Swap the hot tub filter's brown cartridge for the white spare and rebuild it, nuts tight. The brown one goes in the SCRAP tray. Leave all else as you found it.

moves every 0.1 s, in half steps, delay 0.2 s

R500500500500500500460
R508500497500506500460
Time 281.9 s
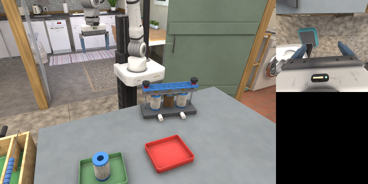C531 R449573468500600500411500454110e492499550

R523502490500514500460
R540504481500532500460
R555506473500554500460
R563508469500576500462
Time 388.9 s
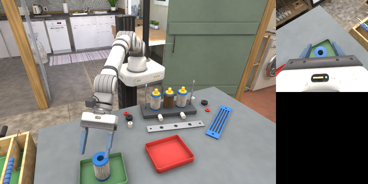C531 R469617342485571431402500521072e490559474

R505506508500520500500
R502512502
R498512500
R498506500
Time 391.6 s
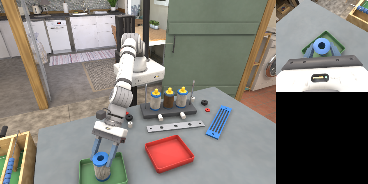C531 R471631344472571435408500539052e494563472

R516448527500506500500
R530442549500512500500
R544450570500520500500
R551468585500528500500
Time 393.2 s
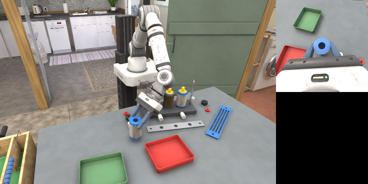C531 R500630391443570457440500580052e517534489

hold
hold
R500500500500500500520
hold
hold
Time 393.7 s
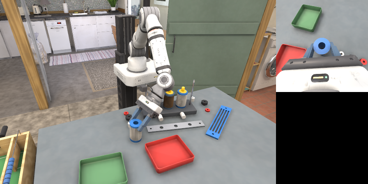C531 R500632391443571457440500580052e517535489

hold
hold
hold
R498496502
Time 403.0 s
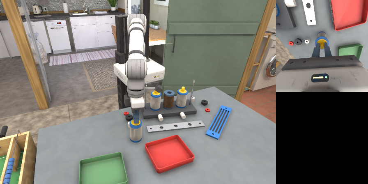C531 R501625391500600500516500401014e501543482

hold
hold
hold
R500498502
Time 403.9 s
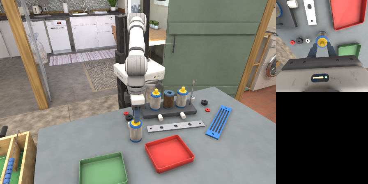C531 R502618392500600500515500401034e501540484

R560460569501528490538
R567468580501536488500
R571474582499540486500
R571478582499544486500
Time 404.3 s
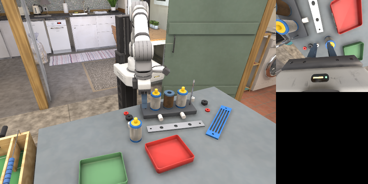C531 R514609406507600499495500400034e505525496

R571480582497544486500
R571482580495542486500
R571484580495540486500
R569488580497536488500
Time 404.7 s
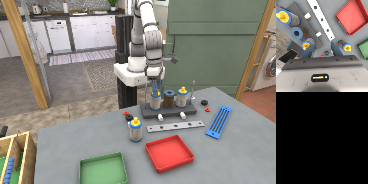C531 R530605424516598493463499407070e508512514

R564494576497530492500
R549504558497520494500
R533514539498510496500
R517520517
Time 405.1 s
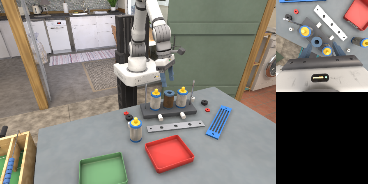C531 R543604440520597485443499418072e510505529

R506518504
R500512502
R498506500
hold
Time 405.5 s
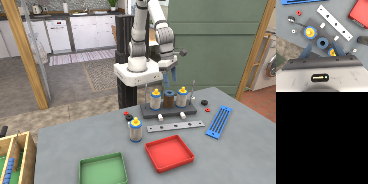C531 R545608442521597485442500419072e511505530

hold
R500500500
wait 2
R500512500
R498528500
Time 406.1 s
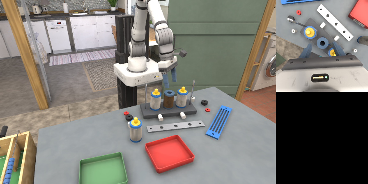C531 R545608442521597485442500419072e511505529

R498546500
R498556500
R500552500
R500544500
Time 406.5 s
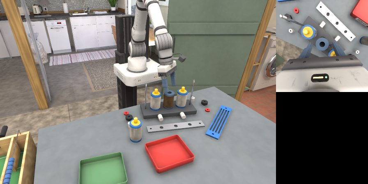C531 R545617442521597485442500419072e512507525

R500532500
R500522500
R500510500
hold
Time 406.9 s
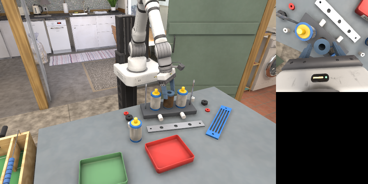C531 R545625442521597485442500419072e513509521

hold
R500498500500500500460
R500498500500500500460
R500500500500500500460
R500500500500500500460
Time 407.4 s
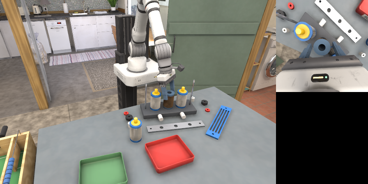C531 R545625442521597485442500419063e513509521

R500500500500500500460
R500500500500500500490
R500496500500500500490
R500480500500500500490
R500460500
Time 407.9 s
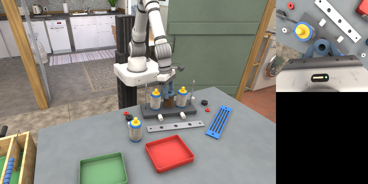C531 R545625442521597485442500419051e513509521

R498434500500504500500
R498414500500508500500
R498400498500512500500
R499398494500516500500
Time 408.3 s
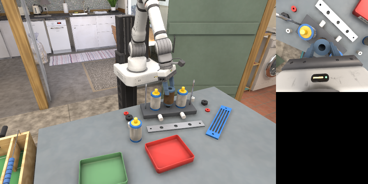C531 R545614442521597485440500420051e511506528

R496408474500520500500
R492426451500522500500
R486458425500526500500
R484488406500528500500
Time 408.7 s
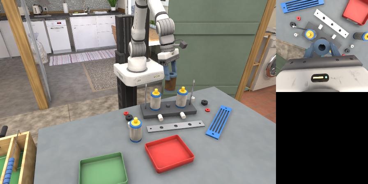C531 R544593438518597482430500428051e510504532

R483514398500528500500
R483530398498530500500
R482538400498532500500
R484542402498532500500
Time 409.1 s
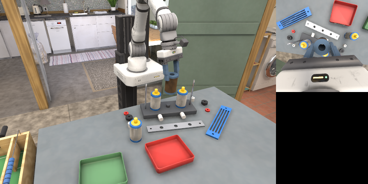C531 R541592418514597479417501444051e512512516

R484546402498530500500
R482546402498528500500
R484544404498526500500
R484546404498522500500
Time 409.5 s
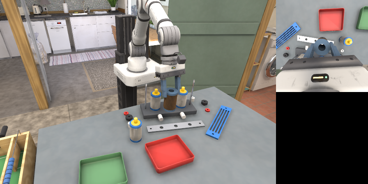C531 R537601397509597477406500465051e514525497

R486550406498520500500
R485552414498516500500
R490550435498510500500
R493544459
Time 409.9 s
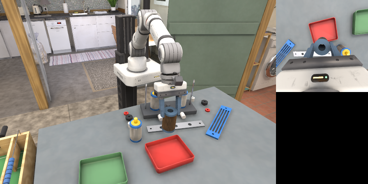C531 R534612376505597475402501481051e515547480

R498530482
R501518494
R500508500
R500504500
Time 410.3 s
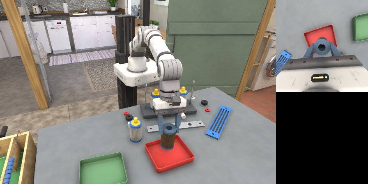C531 R532620368505597475401500484051e515556475

R500502500
hold
hold
hold
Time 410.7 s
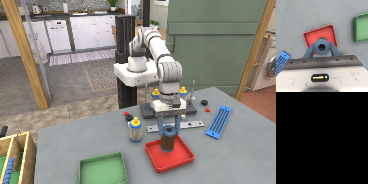C531 R532622368505597474401500484051e515556475

R500516502
R500534502
R500542500
R500538500
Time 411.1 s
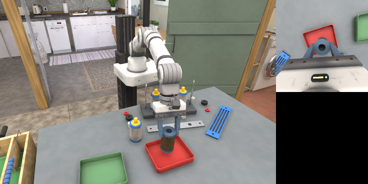C531 R533625369505597474401500484051e515557475

R500526500
R500516500500500500521
R500506500
hold
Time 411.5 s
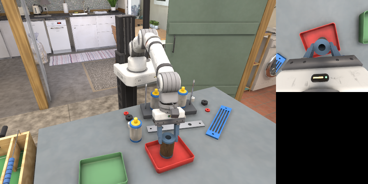C531 R533632368505597474401500484051e515559474

R500502500
hold
hold
R500496502
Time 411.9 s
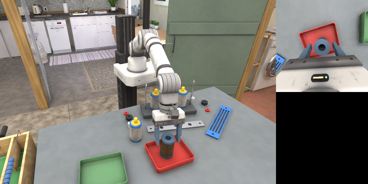C531 R533632368505597475401500484072e515559474

R500480502
R498462502500498500500
R494442505502486502500
R485432515506468503500
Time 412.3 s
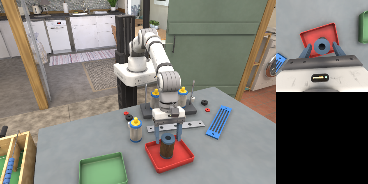C531 R533628369505597474401500483072e515557475

R466436527510440503500
R448450540514418505500
R440464547513408509500
R440474549513404511500
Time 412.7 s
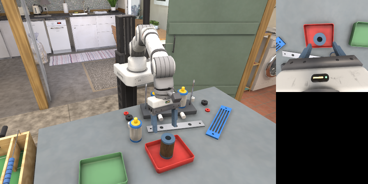C531 R526615374510598484417500445072e510553476

R438480549511402513500
R434488547509404515500
R434492547505414514500
R438498543503426512500
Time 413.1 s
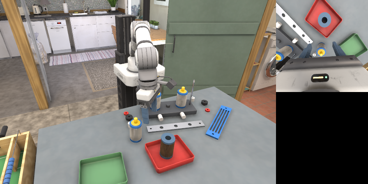C531 R512611384507600498474500403072e504548478

R453512532501448510500
R470524520499470506500
R487524509500486504500
R496516502
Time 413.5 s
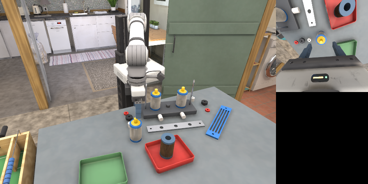C531 R502613391501600500515500401072e501540483

R500510500
R500506500
hold
hold
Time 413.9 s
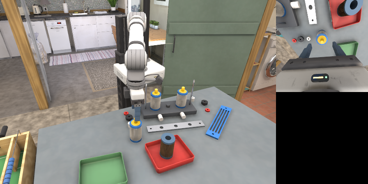C531 R501615391500600500516500401072e501540483

hold
R500514500
R500528500
R500546500
R500554500
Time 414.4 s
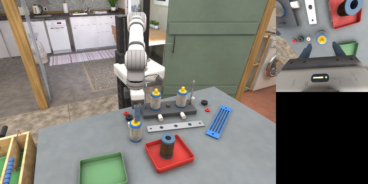C531 R501618391500600500516500401072e501541483

R500552500
R500544500
R500532500
R500522500
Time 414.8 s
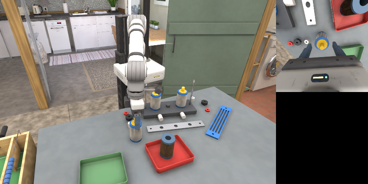C531 R501629391500600500516500401072e501544481

R500510500
hold
hold
R500498502500500500460
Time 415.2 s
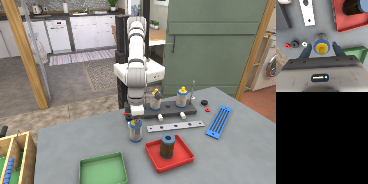C531 R501633391500600500516500401072e501545480

R500500500500500500460
R500500500500500500460
hold
R500498500500500500460
R500498500500500500460
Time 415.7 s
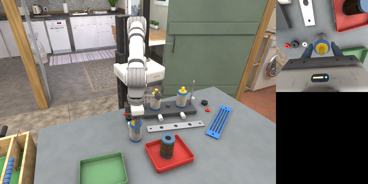C531 R501633391500600500516500401054e501545480

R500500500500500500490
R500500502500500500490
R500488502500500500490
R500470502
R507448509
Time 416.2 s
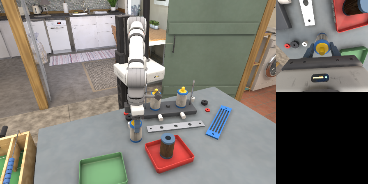C531 R501633391500600500516500401053e501545480

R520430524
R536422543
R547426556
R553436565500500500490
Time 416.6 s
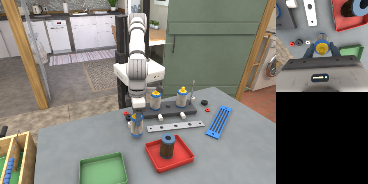C531 R504621395500600500516500401053e503536487

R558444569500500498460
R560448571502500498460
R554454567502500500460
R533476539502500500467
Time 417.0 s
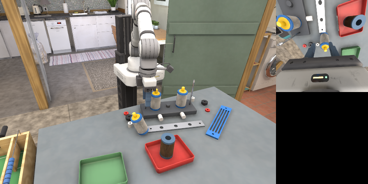C531 R516607409500600499516499401038e508522501

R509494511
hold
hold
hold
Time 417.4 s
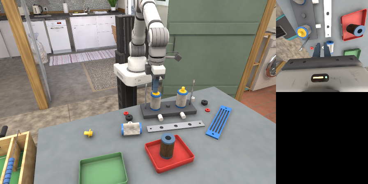C531 R522603416500600500516500401002e509519505

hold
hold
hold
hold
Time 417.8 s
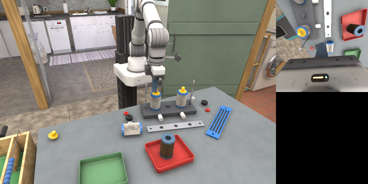C531 R522603416500600501516501401000e509519505

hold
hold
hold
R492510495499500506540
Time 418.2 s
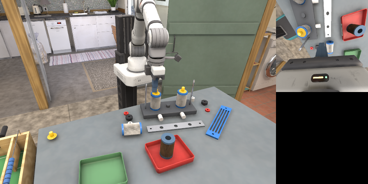C531 R522603416500600500516500401000e509519505

R485522487497500514540
R476532478496500524540
R470536477495502534540
R470536477492502542540
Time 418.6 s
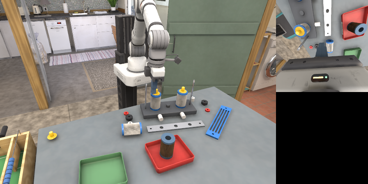C531 R519606414493600499516500401004e510521502

R470532477492500545540
R470528477492500545540
R472528478492500545540
R474528480492502545536
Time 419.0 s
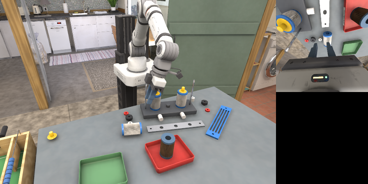C531 R513613409463593495515500401040e516527497

R474528480492502545500
R472530478494500546500
R472532478494500544500
R476532480495500534500
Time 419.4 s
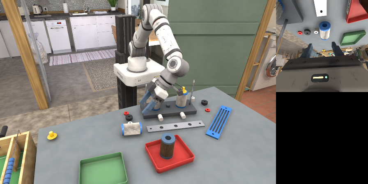C531 R507620404435575491514500401076e523536489

R481532484496500524500
R489526491497500514500
R496520498
R500512500
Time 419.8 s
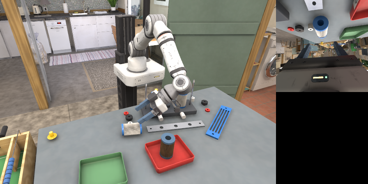C531 R502627400419558489514500401080e526546483

R500506500500500500500
R500502500
hold
hold
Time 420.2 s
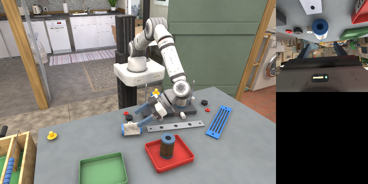C531 R502629400419557489514500401080e526547483

R500500500
hold
hold
R500514500
R500530502
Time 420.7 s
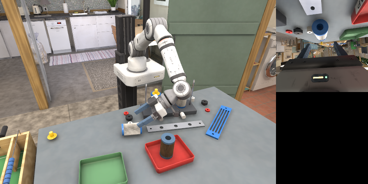C531 R502629400419557489514500401080e526547483

R498546502
R498554502
R500550502
R500536500
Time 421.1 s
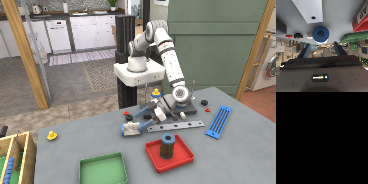C531 R502638400419557489514500401080e526551480

R500524500
R500516500500500500460
R500508500500500500460
R500502500500500500460
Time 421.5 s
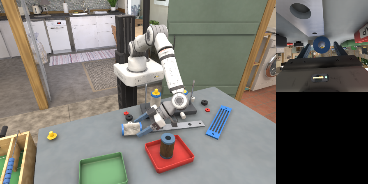C531 R502645400419557489514500401078e527555478

R500500502500500500460
R500500500500500500460
R500498500500500500460
R500494500500500500490
